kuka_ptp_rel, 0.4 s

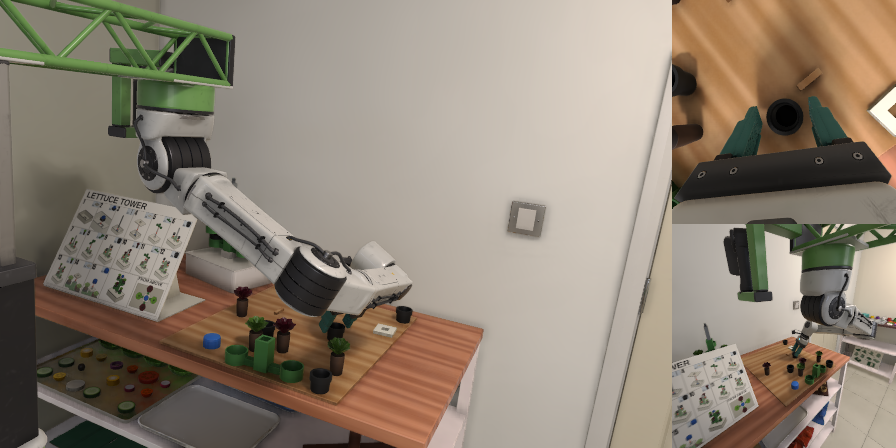R joints 104 68 -105 97 -86 67 -71, 667 -229 51, 25 44 -86, 87 -50 0, 61. Torso joints 499. Base. Camera -458 -707 570, 89 40 -21, 43 -90 10

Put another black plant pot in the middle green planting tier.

PTP_REL {A1 -0.09, A2 0.04, A3 0.02, A4 -0.09, A5 0.18, A6 0.20, A7 0.06}
GRIP(42.5)
